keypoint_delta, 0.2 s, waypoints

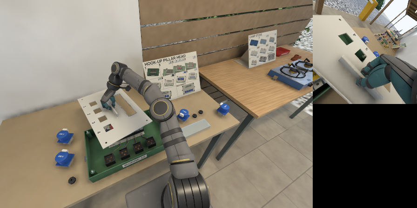R -247 517 495, 2 100 2, -78 3 -63, 3, tips 13 27 106, 18 43 105, 3 43 104. Base. Camera 663, 0 70 71, 100 0 0

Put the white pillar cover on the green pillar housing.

R514502482494500502507500502t500514496i499492496m501495497 B500501500
